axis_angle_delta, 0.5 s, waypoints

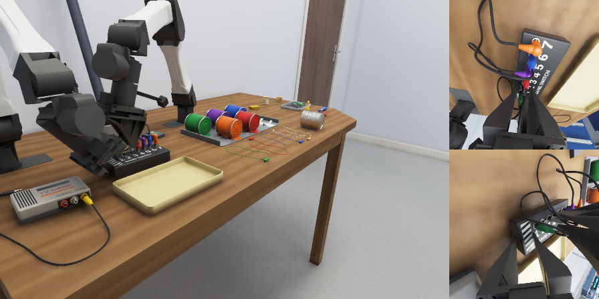R 280 -145 30, 2 61 -79, 1 79 61, 34. L 266 -74 62, -2 -28 -96, 100 -3 -2, 24. Camera 878 -446 314, -59 72 -36, 77 64 3

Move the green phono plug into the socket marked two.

right position: 0.0 0.0 0.0; rotation: 0.91 -0.38 0.16 0.1; gripper: 3.1
left position: -0.1 -0.6 4.9; rotation: -1.00 -0.03 -0.09 3.7
